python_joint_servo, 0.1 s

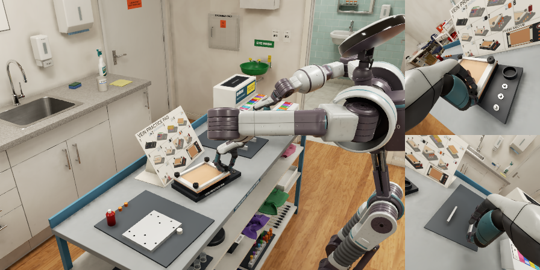R joints 97 71 -95 128 -135 66 -109, 599 -280 164, 0 1 -100, 100 -5 0, 24, tips 21 35 153, 30 80 155, 6 80 154. L joints 109 36 -118 121 49 -90 131, 606 130 87, 0 1 -100, -78 -63 0, 17, tips 22 -41 153, 33 -78 154, 9 -78 154. Torso joints 531. Base. Camera -115 1495 1023, 48 -76 -44, -85 -52 -3
right.servo_j([1.689, 1.233, -1.649, 2.239, -2.350, 1.157, -1.899])
right.gripper.move(0.024)
right.move_thumb(0.021, 0.035, 0.153)
right.move_index(0.030, 0.080, 0.155)
right.move_middle(0.006, 0.080, 0.154)
left.servo_j([1.901, 0.635, -2.064, 2.104, 0.860, -1.567, 2.283])
left.gripper.move(0.017)
left.move_thumb(0.022, -0.041, 0.153)
left.move_index(0.033, -0.078, 0.154)
left.move_middle(0.009, -0.078, 0.154)
torso.move(0.531)
base.move(0.000, 0.000, 0.000)

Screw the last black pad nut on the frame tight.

right.gripper.move(0.025)
left.servo_j([1.944, 0.708, -2.130, 2.158, 0.720, -1.362, 2.029])
left.gripper.move(0.002)
left.move_thumb(0.023, -0.058, 0.147)
left.move_index(0.033, -0.069, 0.151)
left.move_middle(0.008, -0.069, 0.151)
